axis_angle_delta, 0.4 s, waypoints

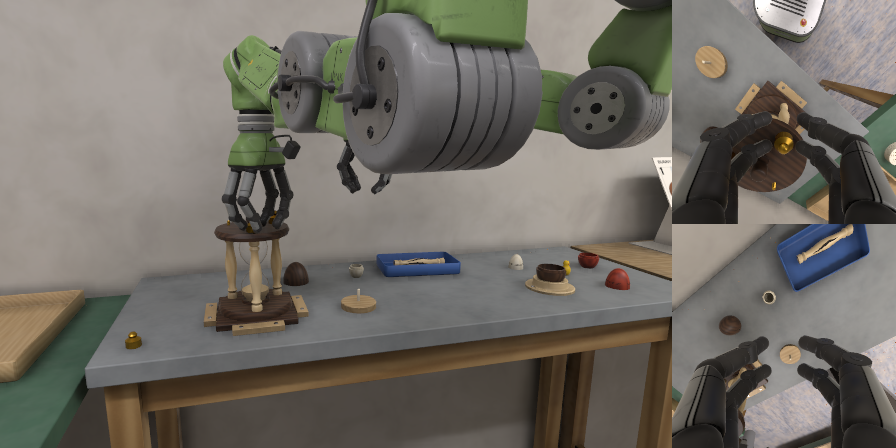R 592 -175 227, 0 1 -100, -82 -58 0, 32, tips 19 -24 146, 18 24 146, -18 24 146, -18 -23 146. L 544 104 191, 0 0 -100, -26 97 0, 27, tips 18 21 147, 18 -21 147, -18 -22 147, -18 22 146. Base. Camera -131 440 334, 79 -58 -20, -60 -80 -1

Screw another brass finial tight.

right position: 0.0 0.0 0.0; gripper: 3.2; thumb: 0.0 -0.1 0.0; index: 0.0 0.0 0.0; middle: 0.0 -0.1 0.0; ring: 0.0 0.0 0.0
left position: 0.4 -0.7 -0.4; rotation: 0.00 0.01 1.00 27.2; gripper: 1.2; thumb: 0.0 -0.9 0.0; index: 0.0 0.8 0.0; middle: 0.0 0.4 0.0; ring: 0.0 -0.7 0.0
base: 0.0 0.0 0.0
